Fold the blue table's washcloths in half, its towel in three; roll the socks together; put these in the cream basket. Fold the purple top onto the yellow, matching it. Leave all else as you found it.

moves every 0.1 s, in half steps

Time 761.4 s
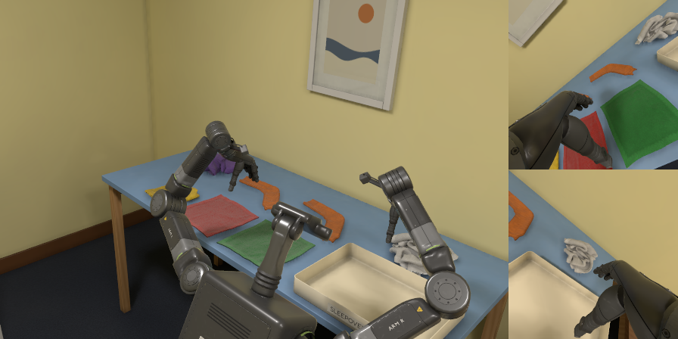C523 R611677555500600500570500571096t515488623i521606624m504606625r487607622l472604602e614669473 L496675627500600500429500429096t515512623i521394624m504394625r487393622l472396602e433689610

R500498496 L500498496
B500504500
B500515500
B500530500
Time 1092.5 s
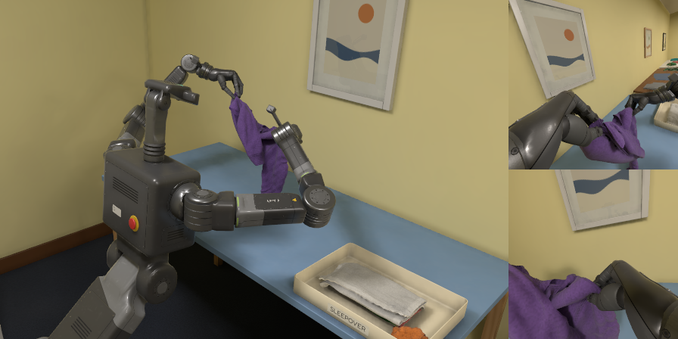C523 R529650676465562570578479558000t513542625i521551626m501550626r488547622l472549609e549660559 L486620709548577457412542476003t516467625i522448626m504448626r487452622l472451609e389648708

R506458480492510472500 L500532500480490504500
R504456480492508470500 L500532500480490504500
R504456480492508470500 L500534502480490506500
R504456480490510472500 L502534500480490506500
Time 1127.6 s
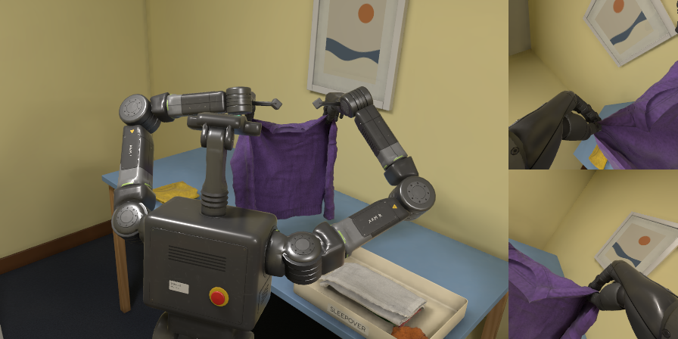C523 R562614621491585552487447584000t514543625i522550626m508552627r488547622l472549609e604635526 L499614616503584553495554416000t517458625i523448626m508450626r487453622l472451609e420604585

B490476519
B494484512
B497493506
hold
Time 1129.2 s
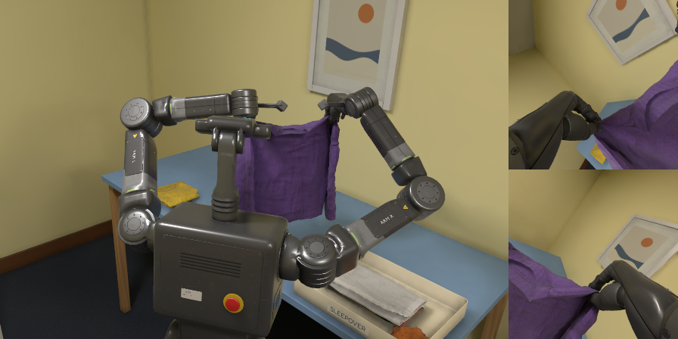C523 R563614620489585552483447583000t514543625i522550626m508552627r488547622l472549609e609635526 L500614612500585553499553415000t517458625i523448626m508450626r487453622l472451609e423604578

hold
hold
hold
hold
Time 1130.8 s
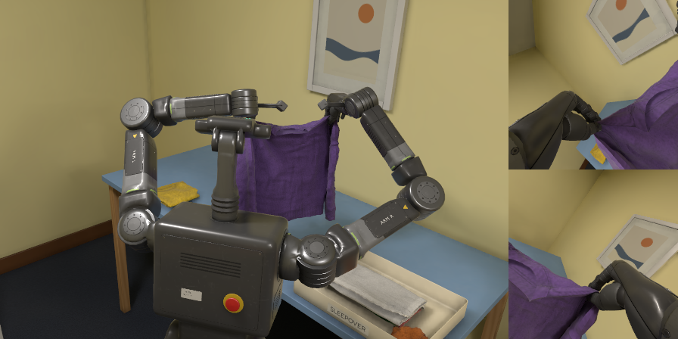C523 R563614620489585552483447583000t514543625i522550626m508552627r488547622l472549609e609635526 L500614612500585553499553415000t517458625i523448626m508450626r487453622l472451609e423604578

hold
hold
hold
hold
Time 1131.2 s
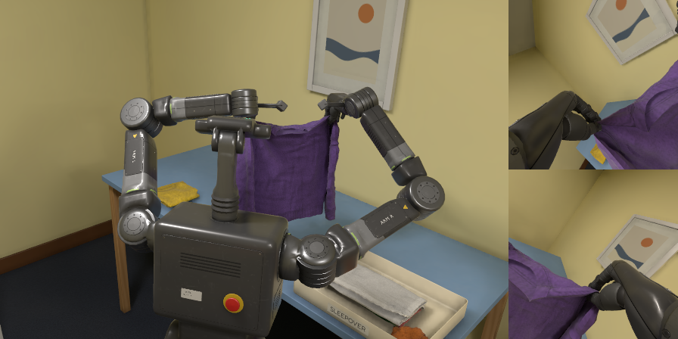C523 R563614620489585552483447583000t514543625i522550626m508552627r488547622l472549609e609635526 L500614612500585553499553415000t517458625i523448626m508450626r487453622l472451609e423604578

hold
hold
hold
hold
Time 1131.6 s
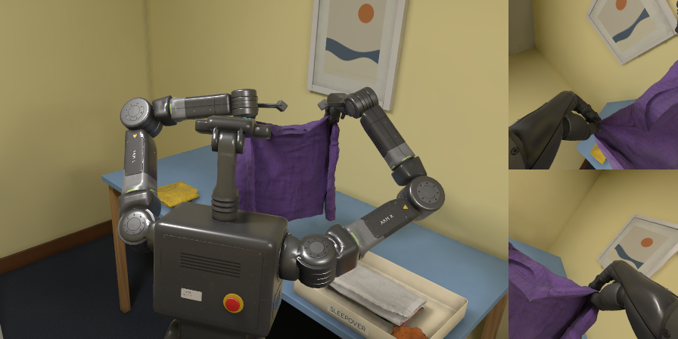C523 R563614620489585552483447583000t514543625i522550626m508552627r488547622l472549609e609635526 L500614612500585553499553415000t517458625i523448626m508450626r487453622l472451609e423604578

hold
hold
R502518490 L502520492498500500500e498496496
R506540482498500498500 L504542486e496492492
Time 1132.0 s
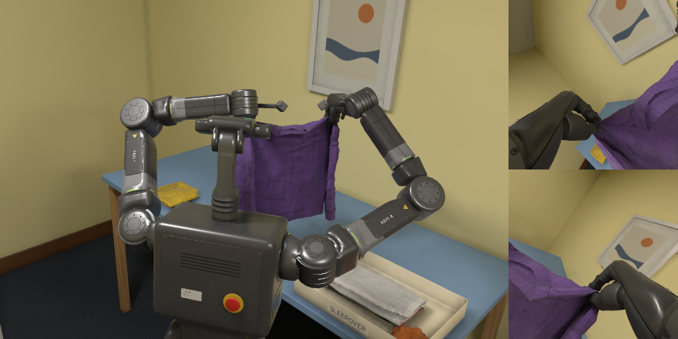C523 R563615620489585552483447583000t514543625i522550626m508552627r488547622l472549609e610635526 L500615612500585553499553415000t517458625i523448626m508450626r487453622l472451609e423604577

R506552482 L506552486496500500500e494490490
R504550488496500498500 L502550490e494490490
R500548494 L498548494496502500500e494500498
R496544500496500500500 L496546500496502500500e496510508
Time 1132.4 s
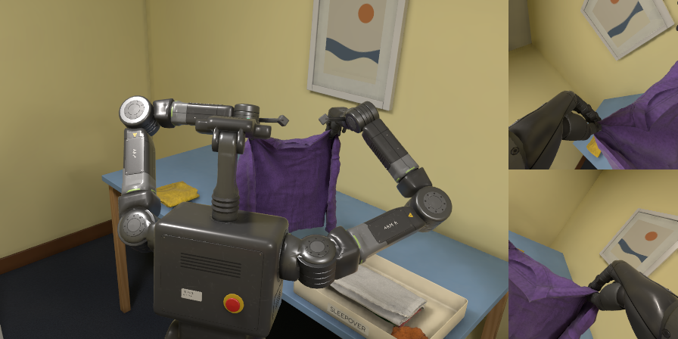C523 R565626617490586550483449585000t514543625i522550626m508552627r488547622l472549609e613641522 L501626609501586551498551414000t517458625i523448626m508450626r487453622l472451609e422603576

R494542510 L496544510
R494540522498500500500 L496540520496500500500
R494540532498500498500 L494538532
R492536538498500498500 L492536540
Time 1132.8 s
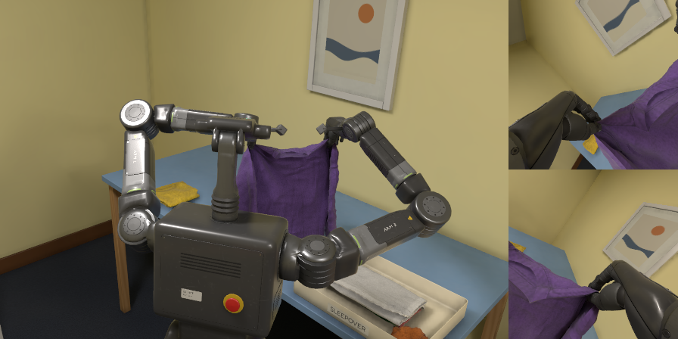C523 R564634621491587548484451585000t514543625i522550626m508552628r488547622l472549609e613644523 L501635613501587549498549413000t517458625i523448626m508450626r487453622l472451609e421607579

R492534540 L490536542
R492534538 L492536538498500498500
R494536536498500500500 L492536534
R494536534 L494534534e494518512
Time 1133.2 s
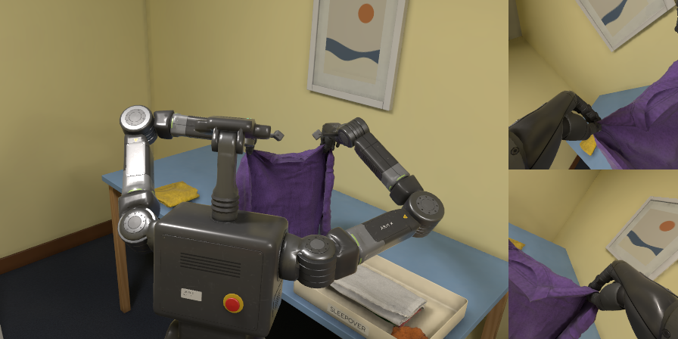C523 R563642629491588547483452586000t514543625i522550626m508552628r488547622l472549609e612647528 L500642622501588548498548412000t517458625i523448626m508450626r487453622l472451609e419612583

R494536534 L492536534
R492534534 L492536534500500500500
R494536536 L492536536
R492534538 L494534538e496534520
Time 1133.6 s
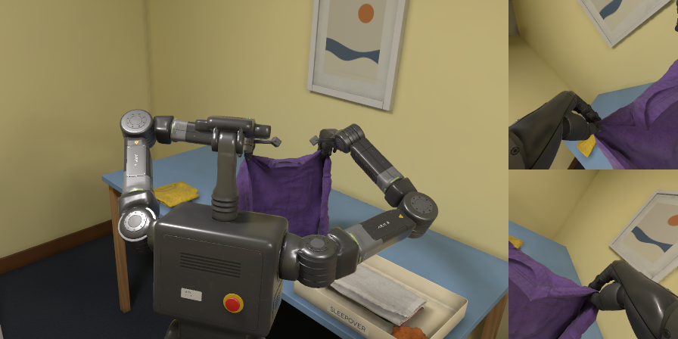C523 R562649636491588547484452586000t514543624i522551626m508552628r488547622l472549609e609650532 L499649628501588548498548412000t517458625i523448626m508450626r487453622l472451609e418616586

R494534536 L494534538
R492534536 L494536536500500500500
R494536534498500498500e484508524 L492534534
R494534536e484506522 L492534536498500500500
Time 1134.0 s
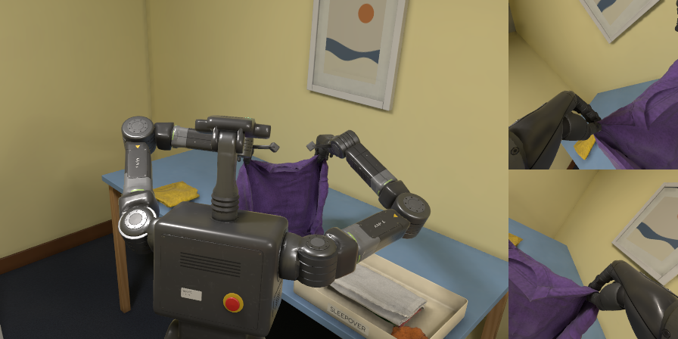C523 R561657644491588546483453587000t514543624i522551626m508552628r488547622l472549609e607653537 L498657637501588548498548412000t517458625i523448626m508450626r487453622l472451609e417622589

R494532536 L492534536
R492534536 L494536536
R494536536 L494534536
R494534536 L494536536
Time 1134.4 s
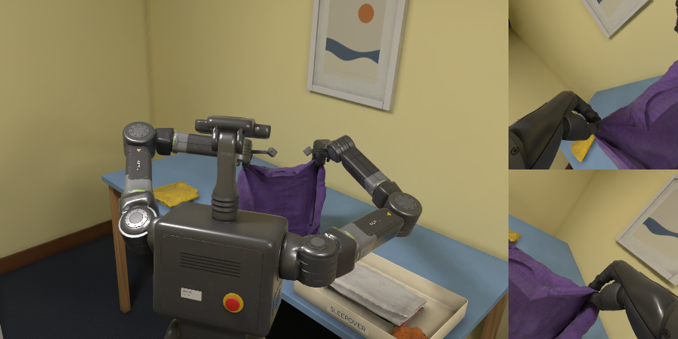C523 R560665652491589546483453587000t514543624i522551626m508552628r488547622l472549609e603655541 L497665644501588547498547412000t517458625i523448626m508450626r487453622l472451609e417627591

R494532536 L494534536
R494534536 L494534536
R494534536 L494534536e504520508
R494536536 L492536536e504520508
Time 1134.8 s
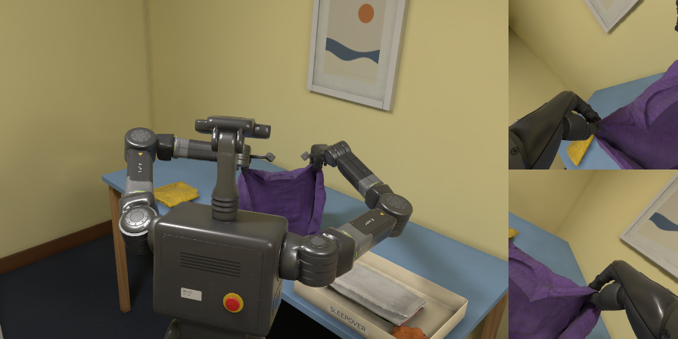C523 R559672660491588546483453587000t514543624i522551626m508552628r488547622l472549609e599658546 L496672652501588547498547412000t517458625i523448626m508450626r487453622l472451609e417632593

R494534536 L494534536e504520508
R494532536 L494534536
R494534536 L494534536
R494534536 L494532536
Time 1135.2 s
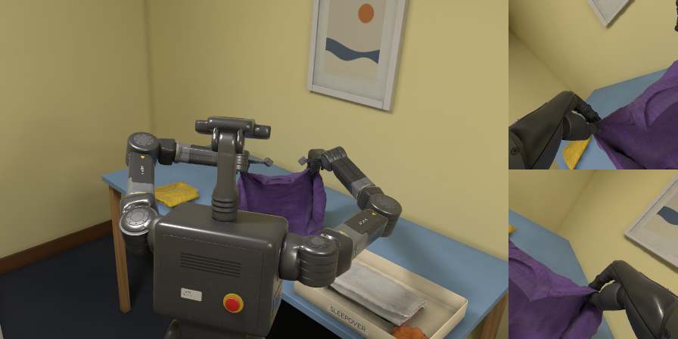C523 R558680667491588546483453587000t514543624i522551626m508552628r488547622l472549609e593661551 L495680660501588547498547412000t517458625i523448626m508450626r487453622l472451609e418636594

R494534536 L494532536
R494530532 L496532534
R496518520 L496520522
hold
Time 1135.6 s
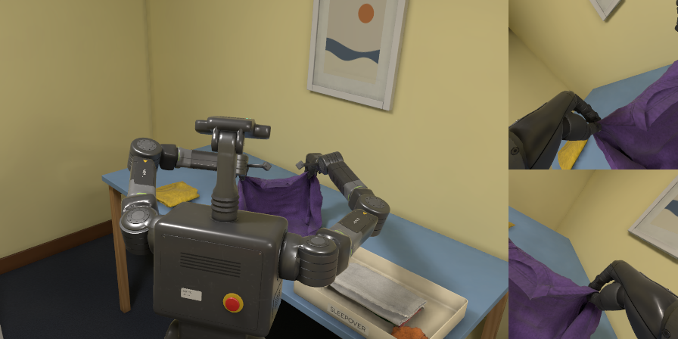C523 R557686674491589546483453587000t514543624i522551626m508552628r488547622l472549609e587664556 L494686667501589546498547411000t517458625i523448626m508450626r487453622l472451609e419641596

hold
R500496494
hold
hold
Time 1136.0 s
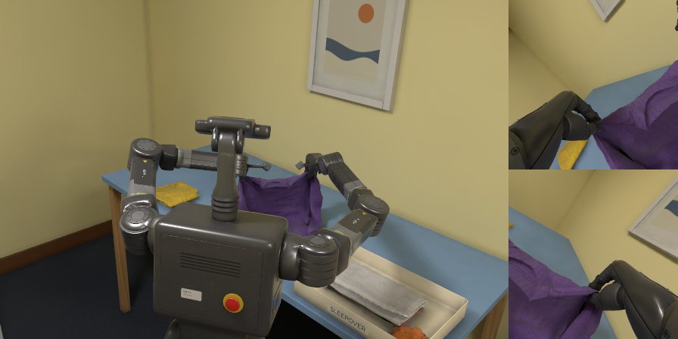C523 R557686674492588546483453587000t514543624i522551626m508552628r488547622l472549609e587664556 L494686667501588547498547412000t517458625i523448626m508450626r487453622l472451609e419641596

hold
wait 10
L500498496
R500496494 L500498494 B502501500
R500496492 L500498492
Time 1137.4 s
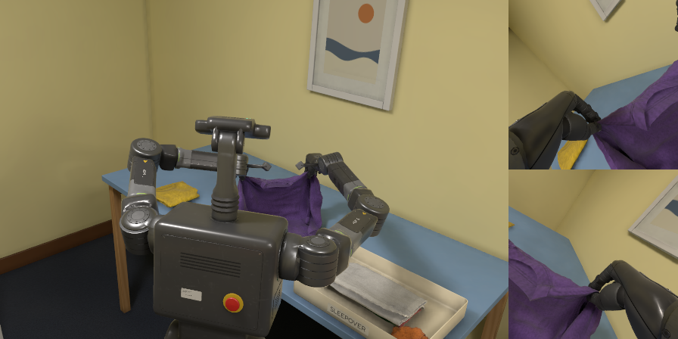C523 R557686674492588546483453587000t514543624i522551626m508552628r488547622l472549609e587664556 L494686666501588547498547412000t517458625i523448626m508450626r487453622l472451609e419641596

R500498490 L500498492 B504501500
R500500486e508496494 L500498488 B505502500
R502498486 L502496486 B505502500
R500498484 L500498484 B506502500
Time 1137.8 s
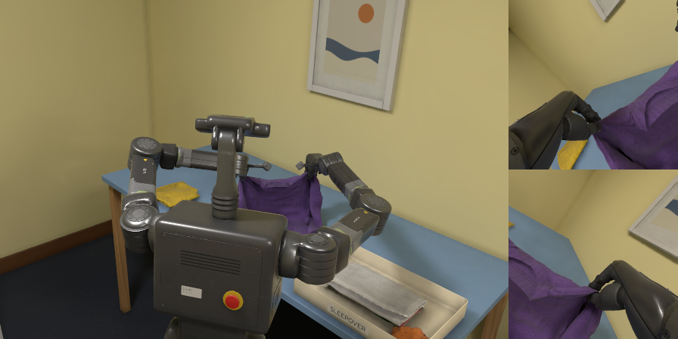C523 R558686675492588546483453587000t514543624i522551626m508552628r488547622l472549609e589664557 L494686667501588547498547412000t517458625i523448626m508450626r487453622l472451609e418641598

R500496480 L500498480 B507503500
R502498480 L502496480 B508504500
R502498480 L500498480 B508504500
R500496476 L500496478e502490498 B509503500
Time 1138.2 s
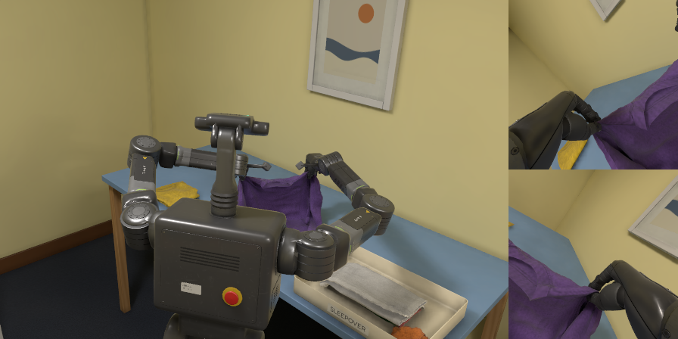C523 R557686675492588546483453587000t514543624i522551626m508552628r488547622l472549609e591664558 L494686667501588547498547412000t517458625i523448626m508450626r487453622l472451609e417640601

R502496474 L502498476 B510503500
R502498472 L504496474 B511504500
R502498472 L504498472 B511505500
R500498472 L502498472 B511505500
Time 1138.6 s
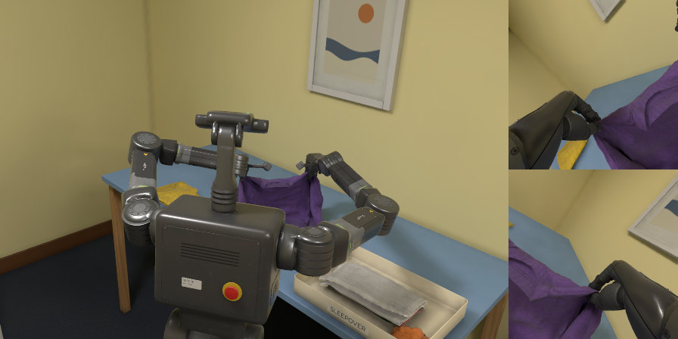C523 R558686675492588546483453587000t514543624i522551626m508552628r488547622l472549609e595665559 L494686667501588547498547412000t517458625i523448626m508450626r487453622l472451609e417639606

R500496470 L500498470 B512505500
R502496466 L502496466 B513505500
R504498466 L504498468 B514505500
R504498466 L504500466 B514506500
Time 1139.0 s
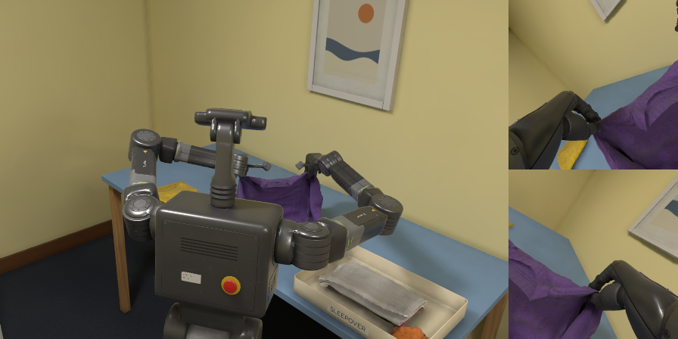C523 R557686674492588546483453587000t514543624i522551626m508552628r488547622l472549609e599666560 L494686667501588547498547412000t517458625i523448626m508450626r487453622l472451609e416639612

R504498466 L504498466 B515506500
R502498464e522498474 L502498464e506492496 B515506500
R502498462e522496474 L502498464 B515506500
R504498462 L504498462 B515506500
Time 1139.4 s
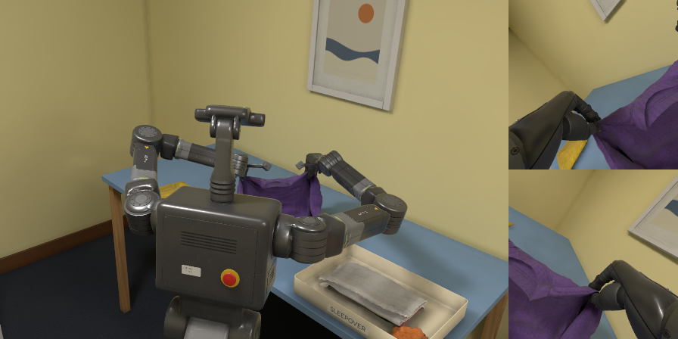C523 R558686675492588546483453587000t514543624i522551626m508552628r488547622l472549609e602666562 L494686667501588547498547412000t517458625i523448626m508450626r487453622l472451609e416638619

R502496462 L504498460 B515506500
R502496462 L504496462 B516507500
R502498462 L502498462 B516507500
R502498462 L502498462 B516506501
